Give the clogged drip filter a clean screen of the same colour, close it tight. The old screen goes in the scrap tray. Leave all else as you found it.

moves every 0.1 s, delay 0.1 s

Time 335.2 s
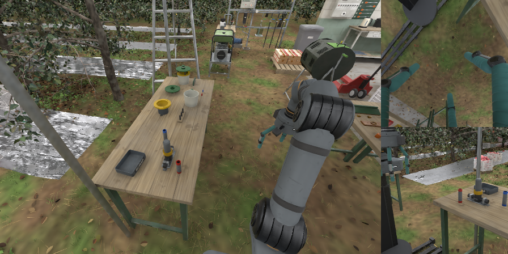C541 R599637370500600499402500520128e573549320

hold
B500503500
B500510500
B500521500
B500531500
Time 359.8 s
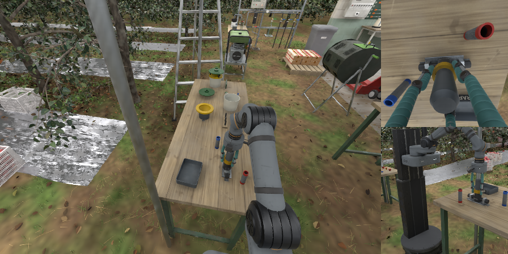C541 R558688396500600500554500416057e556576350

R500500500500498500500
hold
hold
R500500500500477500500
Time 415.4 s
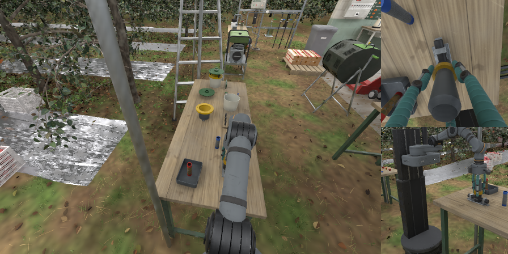C541 R558691396500600500595500532057e543589346

hold
hold
R499500501
hold
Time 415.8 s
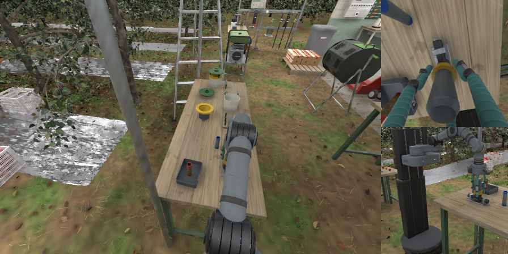C541 R558691396500600500595500530067e543589346

R499492500500500500505
R500478500
R500463500500500500540
R500453499500500500540
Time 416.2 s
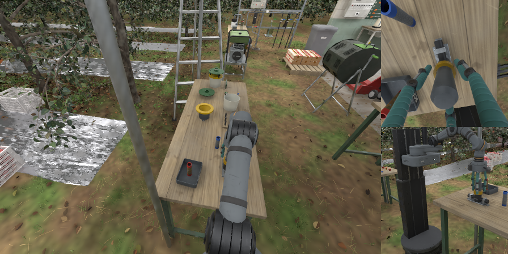C541 R558682396500600500595500530078e543583344

R500448499500500500540
R500447500499500500540
R500449500499500501534
R500453500
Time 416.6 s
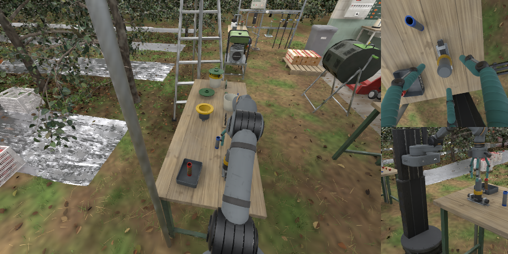C541 R558659396500600501595500530112e543572340

R500460499
R499467500
R500478500
hold
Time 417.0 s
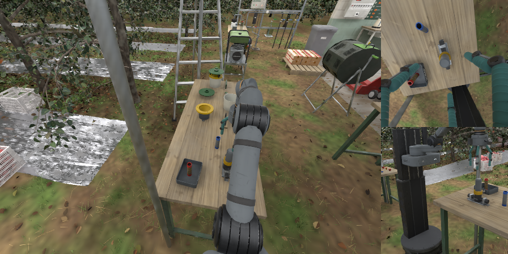C541 R558645396500600501595500530128e544566338

R500499500
hold
hold
hold
